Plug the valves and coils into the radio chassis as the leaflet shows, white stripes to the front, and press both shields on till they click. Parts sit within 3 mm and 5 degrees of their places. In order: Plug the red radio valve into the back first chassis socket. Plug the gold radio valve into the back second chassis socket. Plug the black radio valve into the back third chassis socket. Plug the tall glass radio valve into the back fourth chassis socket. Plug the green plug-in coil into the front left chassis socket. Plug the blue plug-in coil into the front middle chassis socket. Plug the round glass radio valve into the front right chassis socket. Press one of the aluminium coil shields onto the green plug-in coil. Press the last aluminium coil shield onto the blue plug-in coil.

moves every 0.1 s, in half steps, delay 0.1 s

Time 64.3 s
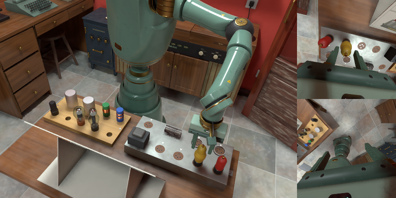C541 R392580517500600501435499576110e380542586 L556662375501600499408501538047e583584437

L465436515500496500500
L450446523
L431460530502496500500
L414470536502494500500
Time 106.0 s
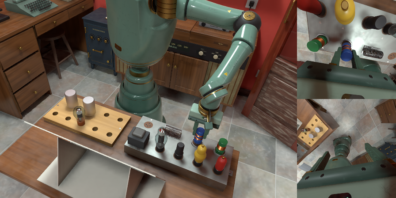C541 R392581517500600501435499576110e380543586 L560674397499600501408499539030e593583450

L500510500
L500510500
L500510500
L500510500
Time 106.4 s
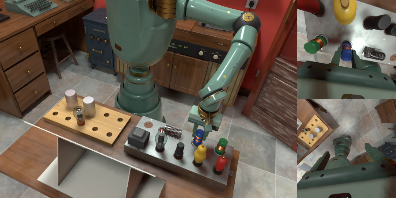C541 R392581517500600501435499576110e380543586 L560676397500600501408499539030e592583449

L500510500
L500512500
L500518500
L500522500
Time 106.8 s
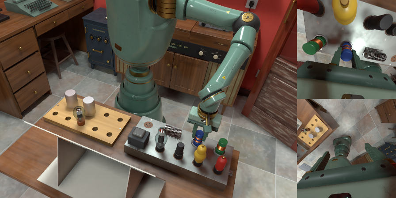C541 R392581517500600501435500576110e380543586 L560677397500600501408500539030e592583448

L500502498
hold
hold
hold
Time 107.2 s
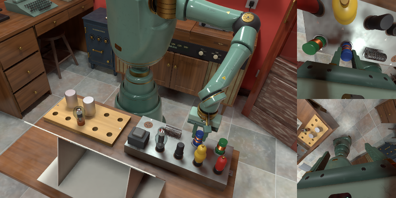C541 R392581517500600501435499576110e380543586 L561677397500600501408500539030e592583448

hold
hold
L500500500500500500500
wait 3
L500500500500500500517
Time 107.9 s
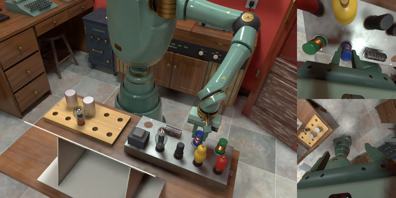C541 R392581517500600501435499576110e380543586 L560677397500600501408500539030e592583448

hold
hold
hold
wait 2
L500484500
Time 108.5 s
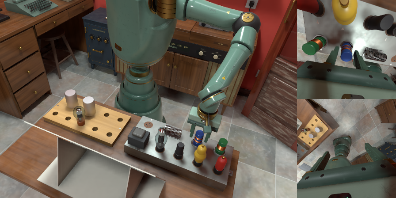C541 R392581517500600501435499576110e380543586 L560677397500600501408500539047e592583448

L498466502
L485448506500498502500
L466440509500496502500
L439452513500492500500
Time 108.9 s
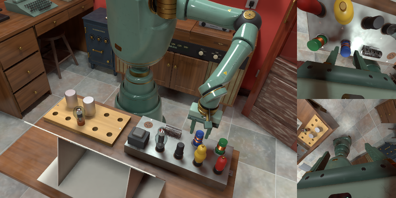C541 R392581517500600501435499576110e380543586 L559671398499600500408499538047e593581450

L414470520502488500519e485498476
L400486521502488500500e475506462
L394494523500488500500e467508453
L393498524500488500500
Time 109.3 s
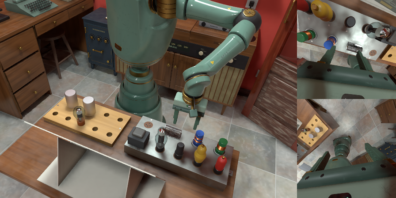C541 R392581517500600501435499576110e380543586 L542663401499600500405499531066e591580446

L393496524502486500500
L393496524502486500500
L391498524500486500500
L391498524500486502500
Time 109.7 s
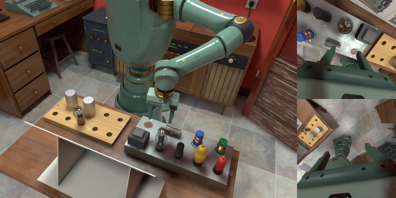C541 R392581517500600501435499576110e380543586 L516663407500600501402500520066e576584431

L391496526500488502500
L393496524500488500500
L393496524500486500500e406508452
L393496524500486502500e405506460
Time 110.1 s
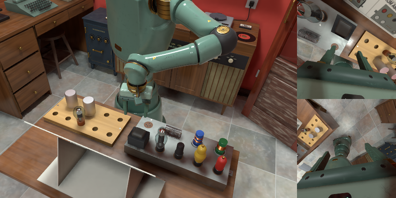C541 R392581517500600501435499576110e380543586 L492663412500600500401500510066e558587419

L391494524500486502500
L393498524500486500500
L391498524500488502500
L395498525500488502500
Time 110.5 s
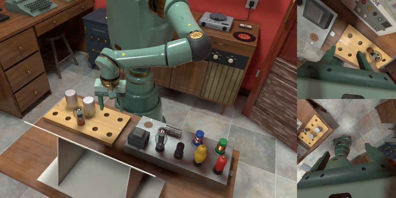C541 R392581517500600501435499576110e380543586 L472662416500600500400500501066e540589414

L397500523500486502500
L397504523500488502500
L408510521500490502500
L437516515500492502500
